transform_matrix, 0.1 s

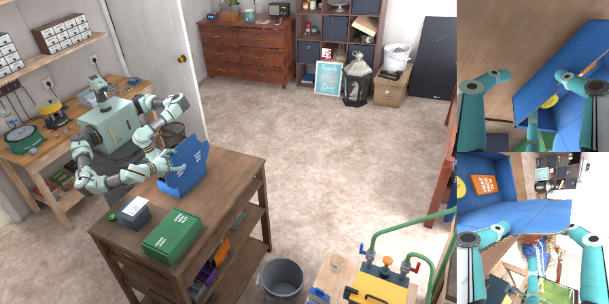R 611 -103 1076, 5 91 -41, 58 31 76, 78, tips 0 -48 146, 40 25 147, -40 23 146. L 420 -47 900, 30 6 -95, 27 95 15, 78, tips 0 47 147, 41 -23 147, -41 -23 147. Base. Camera 1627 -947 2053, -51 62 -60, 83 55 -13
right matrix: -0.816 0.576 0.054 0.611 0.276 0.305 0.911 -0.103 0.509 0.758 -0.408 1.076; gripper: 0.078; thumb: 0.000 -0.048 0.146; index: 0.040 0.025 0.147; middle: -0.040 0.023 0.146
left matrix: -0.912 0.274 0.304 0.420 0.306 0.950 0.063 -0.047 -0.272 0.151 -0.950 0.900; gripper: 0.078; thumb: 0.000 0.047 0.147; index: 0.041 -0.023 0.147; middle: -0.041 -0.023 0.147
base: 0.000 0.000 0.000

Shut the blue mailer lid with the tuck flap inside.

right matrix: -0.944 0.315 0.096 0.605 0.229 0.418 0.879 -0.098 0.237 0.852 -0.467 1.077; thumb: 0.000 -0.047 0.146; index: 0.041 0.023 0.147
left matrix: -0.912 0.274 0.304 0.420 0.306 0.950 0.062 -0.047 -0.272 0.150 -0.951 0.900; thumb: 0.000 0.047 0.146; index: 0.040 -0.024 0.147; middle: -0.040 -0.023 0.147
